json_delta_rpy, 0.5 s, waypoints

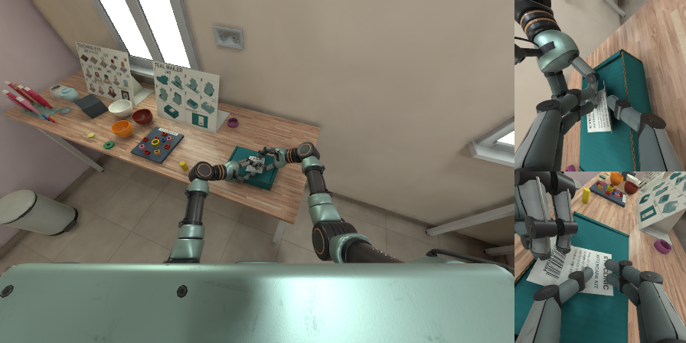R 598 -13 94, 30 77 -56, 93 -10 36, 17, tips 0 -19 146, 12 15 146, -12 15 146. L 530 18 109, 39 -76 -51, -53 27 -81, 16, tips 0 17 146, 12 -16 146, -12 -16 147. Base. Head 0 57. Camera 122 0 738, 54 0 -84, 0 -100 0

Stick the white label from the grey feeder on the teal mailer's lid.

{"right": {"position": {"x": -0.6, "y": -0.2, "z": -19.8}, "rotation": {"roll": -0.1, "pitch": -0.1, "yaw": 0.0}, "grip": 0.11, "thumb": {"thumb_x": 0.0, "thumb_y": 2.3, "thumb_z": -0.6}, "index": {"index_x": 0.0, "index_y": 0.6, "index_z": -0.2}, "middle": {"middle_x": 0.0, "middle_y": 0.1, "middle_z": 0.0}}, "left": {"position": {"x": -0.7, "y": -0.8, "z": 0.2}, "rotation": {"roll": -0.1, "pitch": 0.0, "yaw": 0.0}, "grip": 0.12, "thumb": {"thumb_x": 0.0, "thumb_y": -0.7, "thumb_z": -0.5}, "index": {"index_x": 0.0, "index_y": 0.3, "index_z": 0.0}, "middle": {"middle_x": 0.0, "middle_y": -0.1, "middle_z": 0.0}}, "base": {"forward": 0.2, "left": 0.9, "turn_left": 0.0}}
